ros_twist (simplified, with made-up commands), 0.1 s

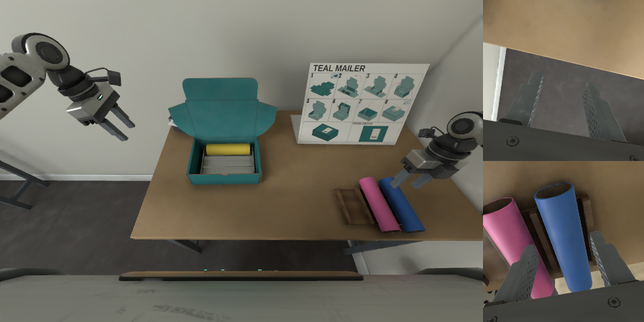R 339 -509 86, -18 0 -98, -2 -100 0, 56. L 463 344 193, -1 -21 -98, -100 -1 1, 44. Base. Head 0 55. Camera 112 0 535, 57 0 -82, 0 -100 0

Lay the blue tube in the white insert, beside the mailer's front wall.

right_twist: {linear: {x: -0.016, y: -0.008, z: -0.092}, angular: {x: 0.00, y: 0.00, z: 0.00}}
right_gripper: {position: 0.056}
left_twist: {linear: {x: 0.000, y: 0.000, z: 0.000}, angular: {x: 0.00, y: 0.00, z: 0.00}}
left_gripper: {position: 0.044}
cmd_vel: {linear: {x: 0.000, y: 0.000}, angular: {z: 0.00}}
head: {pan: 0.00, tilt: 0.00}
